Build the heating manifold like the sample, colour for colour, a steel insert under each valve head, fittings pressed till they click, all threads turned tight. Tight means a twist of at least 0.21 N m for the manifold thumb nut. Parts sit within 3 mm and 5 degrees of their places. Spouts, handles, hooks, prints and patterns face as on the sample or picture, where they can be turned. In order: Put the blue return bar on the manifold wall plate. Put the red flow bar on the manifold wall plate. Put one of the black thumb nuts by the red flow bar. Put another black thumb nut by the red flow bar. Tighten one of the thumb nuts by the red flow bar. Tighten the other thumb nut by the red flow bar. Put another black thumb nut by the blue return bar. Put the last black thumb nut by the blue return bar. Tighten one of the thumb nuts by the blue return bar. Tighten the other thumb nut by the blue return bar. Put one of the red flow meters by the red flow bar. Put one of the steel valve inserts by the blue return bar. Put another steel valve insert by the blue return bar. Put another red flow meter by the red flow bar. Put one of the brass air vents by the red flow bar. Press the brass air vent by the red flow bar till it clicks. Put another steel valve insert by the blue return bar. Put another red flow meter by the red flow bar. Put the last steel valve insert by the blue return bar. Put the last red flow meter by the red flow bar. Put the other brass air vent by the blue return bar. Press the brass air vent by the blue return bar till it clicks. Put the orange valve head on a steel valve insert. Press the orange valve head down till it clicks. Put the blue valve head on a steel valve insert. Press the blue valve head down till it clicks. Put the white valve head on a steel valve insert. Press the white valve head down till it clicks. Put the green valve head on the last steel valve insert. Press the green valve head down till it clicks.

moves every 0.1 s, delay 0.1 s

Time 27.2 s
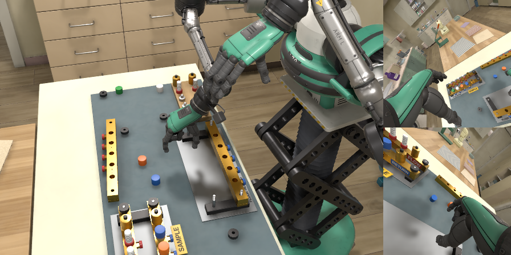C541 R489711483499600501402499479045t515506624i515589625m506543574r490540566l479539560e499635567 L521615423500600500594500534096t515512623i521394624m504394625r487393622l472396602e593628398

R445500506499502500500e499501510
R444499506e499503506
R444499505500502500500e500503502
R445501506e500505498
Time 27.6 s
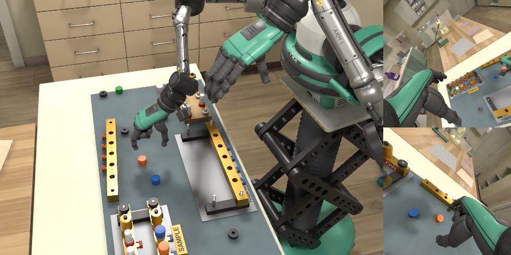C541 R463711486500600501402500482045t515506624i515588625m506543574r490540566l479539560e498635571 L521616423500600500594500534096t515512623i521394624m504394625r487393622l472396602e593628398

R445502506499502500500e500507493
R449506505e501509492
R455509504499501500500
R467511503
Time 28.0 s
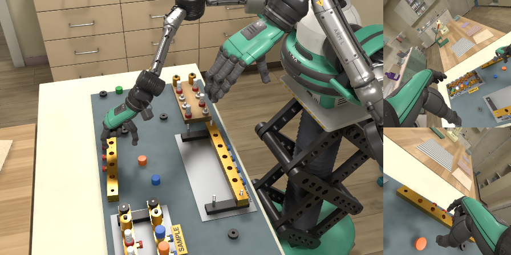C541 R442713488500600500401500484045t515506624i515588625m506543574r490540566l479539560e499639568 L521615423500600500594500534096t515512623i521394624m504394625r487393622l472396602e593628398

R482513501500501500500
R493511500
hold
hold
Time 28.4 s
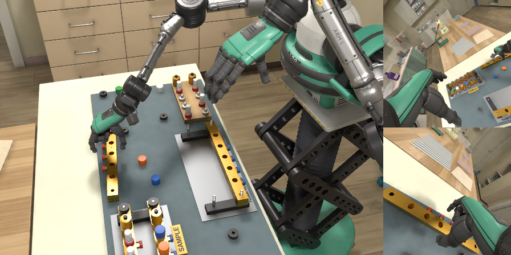C541 R437717488500600500401500485045t515506624i515588625m506543574r490540566l479539560e499642565 L521616423500600500594500534096t515512623i521394624m504394625r487393622l472396602e593628398

hold
hold
R500504500500499500500
R499509500t500506500i500494500m500500499
R500513500500499500500t500501500i500498500m500501500
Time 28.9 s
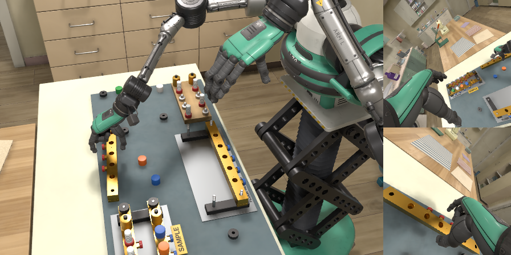C541 R437718488500600500401500484045t515506624i515588625m506543574r490540566l479539560e499643565 L521616423500600500594500534096t515512623i521394624m504394625r487393622l472396602e593628398

R500514500t500508500i500492500m500500499r500500499l500501499
R500513500t500498500i500502500m500500501r500500501l500501500
R500511500t500501500i500498500
R500507499t500503500i500495500r500500501l500500501
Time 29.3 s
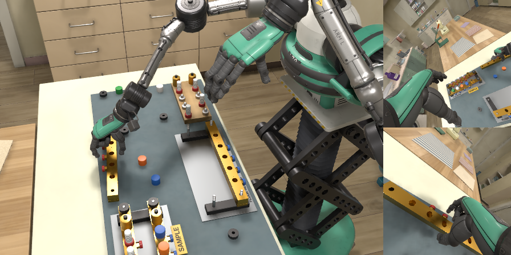C541 R437723488500600500401500484037t515511624i515582626m506544574r490540565l479539559e500645564 L521616423500600500594500534096t515512623i521394624m504394625r487393622l472396602e593628398

R500503500t500504500i500495500
Rt500504500i500495500
Rt500504500i500495500
R500500500i500495500
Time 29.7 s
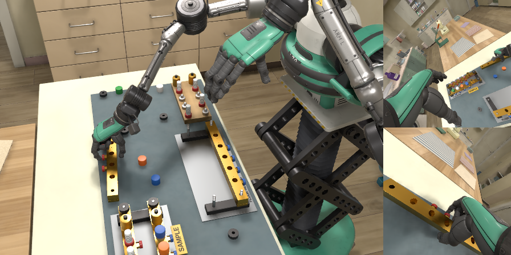C541 R437725488500600500401500483033t515513624i515578626m506543575r490540566l479539560e500647563 L521616423500600500594500534096t515512623i521394624m504394625r487393622l472396602e593628398

Rt500504500i500495500
Rt500504500i500499500
Rt500504500i500501500
Ri500495499
